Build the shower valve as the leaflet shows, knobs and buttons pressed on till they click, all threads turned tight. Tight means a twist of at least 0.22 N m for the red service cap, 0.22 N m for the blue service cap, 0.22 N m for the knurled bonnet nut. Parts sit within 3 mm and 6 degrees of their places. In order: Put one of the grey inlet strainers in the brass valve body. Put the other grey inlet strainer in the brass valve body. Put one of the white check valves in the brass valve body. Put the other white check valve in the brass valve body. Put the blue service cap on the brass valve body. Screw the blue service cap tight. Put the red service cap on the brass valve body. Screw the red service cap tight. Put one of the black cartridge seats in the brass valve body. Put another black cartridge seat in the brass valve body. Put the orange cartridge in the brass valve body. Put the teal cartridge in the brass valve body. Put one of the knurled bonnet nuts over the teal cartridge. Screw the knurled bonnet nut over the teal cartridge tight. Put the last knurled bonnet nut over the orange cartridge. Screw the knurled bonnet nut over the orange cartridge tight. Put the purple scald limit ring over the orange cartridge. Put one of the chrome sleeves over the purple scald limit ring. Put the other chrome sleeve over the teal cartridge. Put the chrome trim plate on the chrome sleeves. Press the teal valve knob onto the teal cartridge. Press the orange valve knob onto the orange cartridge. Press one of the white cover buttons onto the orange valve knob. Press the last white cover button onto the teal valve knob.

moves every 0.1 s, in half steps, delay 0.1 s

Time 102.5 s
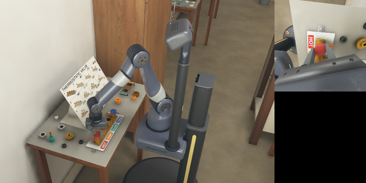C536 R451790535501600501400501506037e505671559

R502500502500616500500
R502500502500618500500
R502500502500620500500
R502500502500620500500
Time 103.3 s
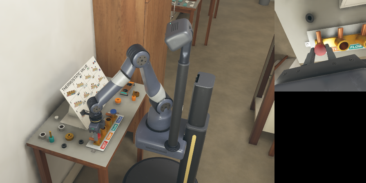C536 R451791535501600500529500596037e505671559

R502500500500618500500
R502500500500620500500
R502500500500618500500
R502500500500618500500
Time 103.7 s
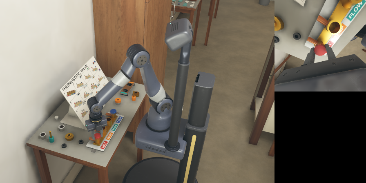C536 R451791535501600500593499537037e505671559

R502500500500618500500
R502500500500620500500
R502500500500618500500
R502500500500610498500
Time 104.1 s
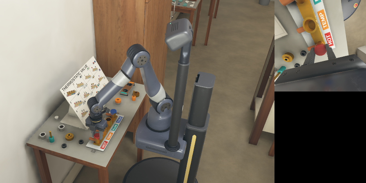C536 R451791535500600500587500450037e505671559

R502500500500568498500
R502500500500524500500
hold
hold
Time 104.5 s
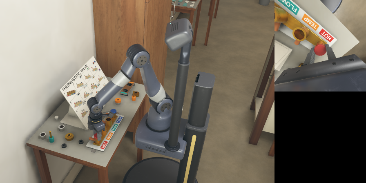C536 R451791535501600501559500419037e505671559

R502500500500450500510
R502500500500400500507
R502500500500380500500
R500498502500378500500
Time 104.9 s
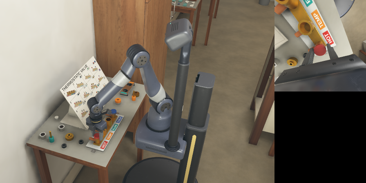C536 R452791535501600501590500456044e505671559

R500498502500382500500
R500498502500382500500
R502498502500380500500
R502498502500384500500
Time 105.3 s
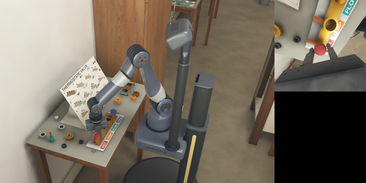C536 R452791535501600501590499544044e505671559

R502500502500384498500
R500500502500382498500
R500500502500382500500
R502498502500384500500
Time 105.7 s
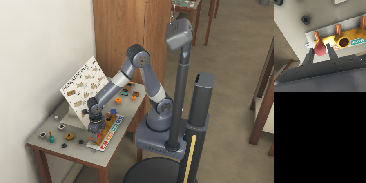C536 R452791535501600501522499597044e505671559

R502498502500380500500
R500498500498380500500
R500500502500382500500
R500500502500380500500
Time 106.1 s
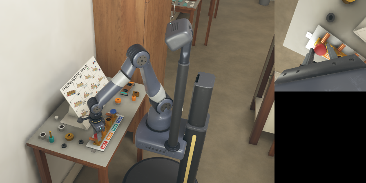C536 R452791535501600500438500578044e505671559

R502498502500382500500
R502498502500382500500
R502498502500380500500
R500500502500380500500
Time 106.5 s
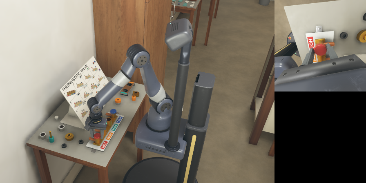C536 R452791535501600500401501512044e505671559

R500500502500382500500
R502500502500382500500
R502498500500382500500
R500498500500380500500
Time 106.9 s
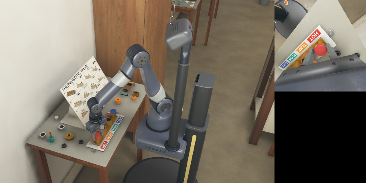C536 R452791535501600501437501422044e505671559

R500498502498380500500
R502498502498392500500
R502498502500432500500
R500500502500476500500
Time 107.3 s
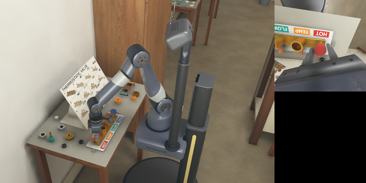C536 R452791535501600500515500401044e505671559

R500500502
hold
hold
hold
R502498502500542500484
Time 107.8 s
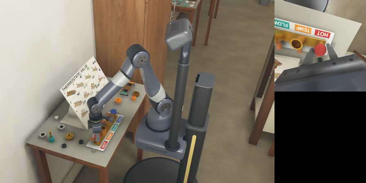C536 R452791535501600500519500402044e505671559

R502498502500586500500
R502500502500600500500
R500500502500602500500
R502500502500600500500
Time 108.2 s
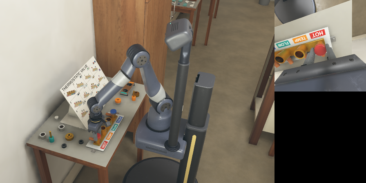C536 R452791535501600500461501408037e505671559

R502500502500602500500
R502500502500600500500
R502500502500602500500
R502500502500600500500
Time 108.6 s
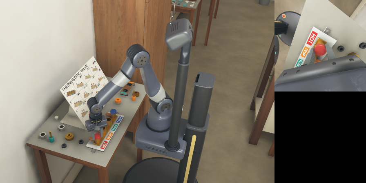C536 R452791535501600500412501453037e505671559

R502500502500602500500
R502500502500602500500
R502500502500602500500
R502500502500602500500
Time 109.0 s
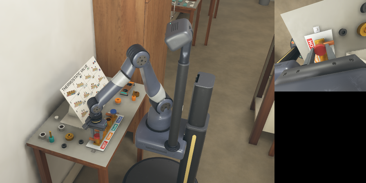C536 R451791535501600500407501537037e505671559

R502500502500600500500
R504500501500602500500
R504500501500602500500
R504500501500600500500
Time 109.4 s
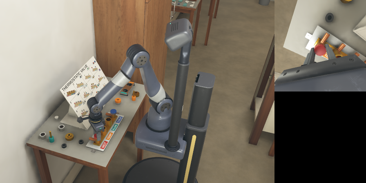C536 R451791535501600500459500591037e505671559

R504500501500600500500
R504500501500602500500
R504500501500604500500
R504500499500604500500
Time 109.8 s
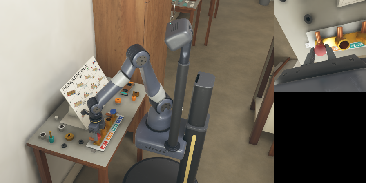C536 R451791535501600500534499594037e505671559

R504500499500600500500
R502500500500602500500
R500500502500596500500
R501500504500562500500
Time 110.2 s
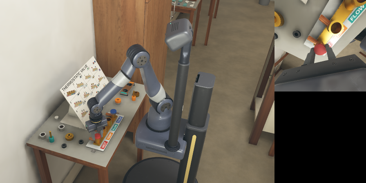C536 R452791535501600501589499546037e505671559

R503500504500526500500
R502500502
hold
R502500502500502500512
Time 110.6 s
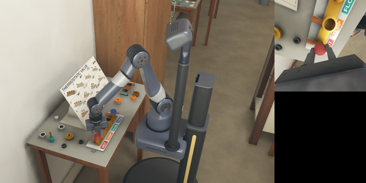C536 R451791535501600501596499529037e505671559

hold
hold
hold
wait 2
R500494502
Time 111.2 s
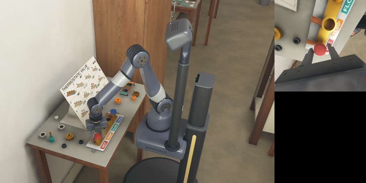C536 R452791535501600501596499528049e505671559

R498468502498498500500
R494446503500494500500
R479454509500478500500
R459478513500458500500
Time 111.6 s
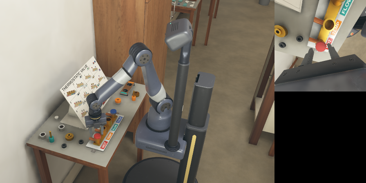C536 R450784535501600501595499533049e508670561

R436502517502438500500
R422520519502424500500
R425540514500420500500
R436556505500422500500
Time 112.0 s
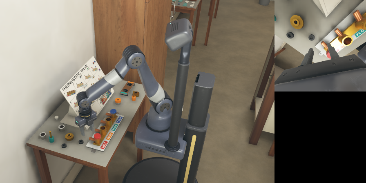C536 R436786538501600501568498573049e500673560

R455564498498438500500
R477556495498462500500
R494532497498480502500
R500510498
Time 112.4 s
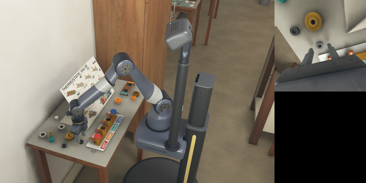C536 R427797538502600500535499594049e487682558

hold
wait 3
R502496502
hold
hold
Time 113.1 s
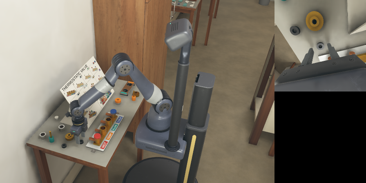C536 R427799537501600500533500595049e486683557

hold
R502516502500500500497
R502532502
R502526502
R502506502500500500500
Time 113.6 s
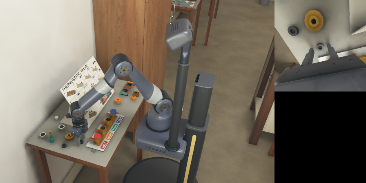C536 R427801537501600500533500595046e484684557

hold
hold
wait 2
R502498502500500500471
hold
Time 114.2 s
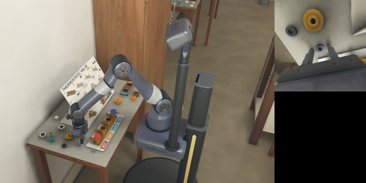C536 R427803537501600500533499595046e484685557

hold
hold
hold
hold
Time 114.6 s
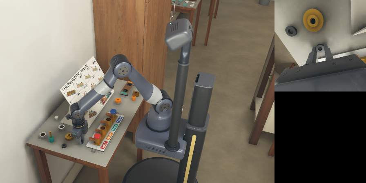C536 R427803537501600500533499595027e484685557

R502482502
R503452506
R512432517
R529432533500500502500
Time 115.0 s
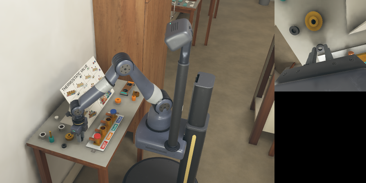C536 R428797538501600500533500595027e487682558

R552440543
R577456544
R592472540
R597486533
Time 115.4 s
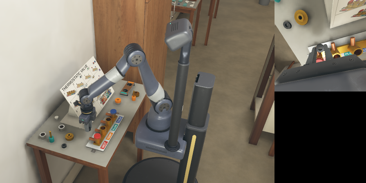C536 R440785547500600500533500595027e501672564

R586498527500500498500
R565510520
R538512511
R517506506
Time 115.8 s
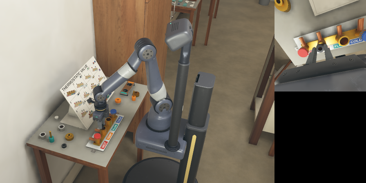C536 R457786552500600500533500595027e514667568

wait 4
R500500502
hold
R500500500
R500500500
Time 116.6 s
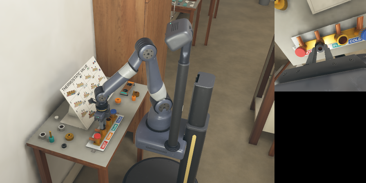C536 R458786553500600500533500595027e515667568

hold
hold
R500504502
R502508502
R502510502
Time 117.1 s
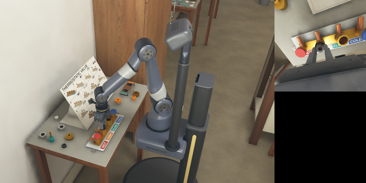C536 R457787553500600500533500595027e514667568

R502510502
R500508502
R500502500
hold
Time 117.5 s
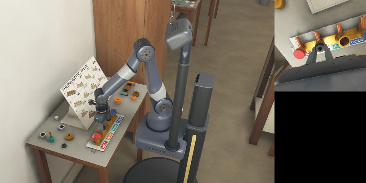C536 R458789553501600500533500595027e512667568

hold
R500498502500500500519
hold
hold
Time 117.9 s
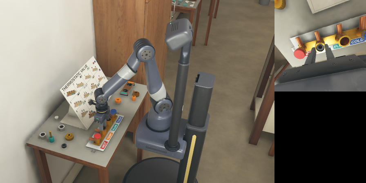C536 R457789553501600500533500595036e512667568

hold
hold
hold
R500496500
